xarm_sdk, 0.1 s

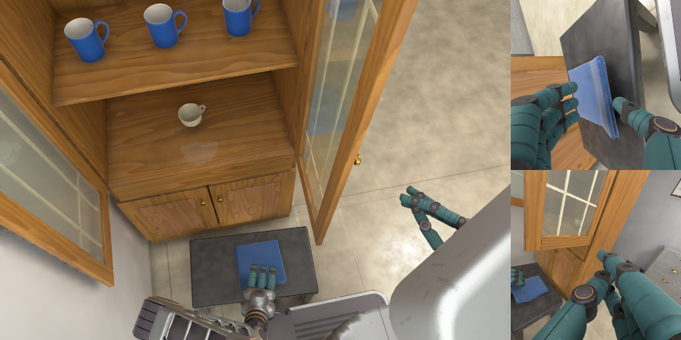R 451 -250 833, 81 56 -16, 58 -73 36, 0, tips 0 31 229, 37 15 249, 0 53 253, -37 15 249. L 431 225 321, 67 -22 -71, -67 23 -71, 74, tips 0 52 232, 37 -50 235, 0 -50 235, -37 -50 235. Camera 76 277 2034, 45 -6 -89, -19 -98 -3
right.set_servo_cartesian([451.4, -250.2, 832.5, 113.7, -67.2, 102.8])
right.set_gripper_position(0)
right.move_thumb(0.0, 31.3, 229.4)
right.move_index(36.8, 14.7, 248.7)
right.move_middle(0.0, 52.7, 252.7)
right.move_ring(-36.8, 14.7, 248.7)
left.set_servo_cartesian([431.3, 225.0, 321.0, -135.0, 0.5, -108.3])
left.set_gripper_position(311)
left.move_thumb(0.0, 51.8, 231.7)
left.move_index(36.8, -50.0, 234.6)
left.move_middle(0.0, -50.2, 234.6)
left.move_ring(-36.8, -49.9, 234.8)

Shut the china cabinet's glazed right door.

right.set_servo_cartesian([446.1, -219.6, 825.3, 132.8, -70.0, 89.5])
right.move_thumb(0.0, 59.3, 204.4)
right.move_index(36.9, 14.5, 248.6)
right.move_middle(0.0, 25.7, 250.7)
right.move_ring(-36.9, 14.5, 248.6)
left.set_servo_cartesian([409.9, 228.3, 334.1, -135.0, 0.5, -108.3])
left.set_gripper_position(441)
left.move_thumb(0.0, 69.8, 231.7)
left.move_index(36.9, -68.0, 234.6)
left.move_middle(0.0, -67.2, 234.6)
left.move_ring(-36.9, -67.9, 234.8)
